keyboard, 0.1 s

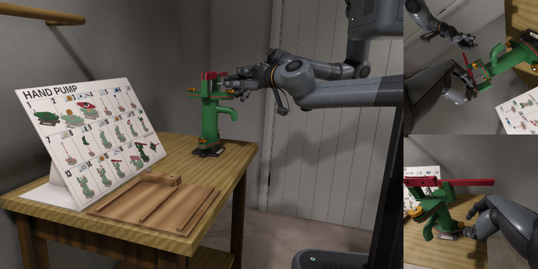R 136 154 1108, -32 77 -55, -87 0 50, 10, tips 17 28 123, 25 65 125, 6 44 75, -13 40 67. L 83 84 914, -96 12 25, -24 9 -97, 4, tips 17 -35 123, 24 -57 125, 6 -54 124, -14 -43 56. Base. Camera 326, 0 26 97, 100 -1 0

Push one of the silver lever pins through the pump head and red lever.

L> a4 r4 w8 k1 e2 j3 x4
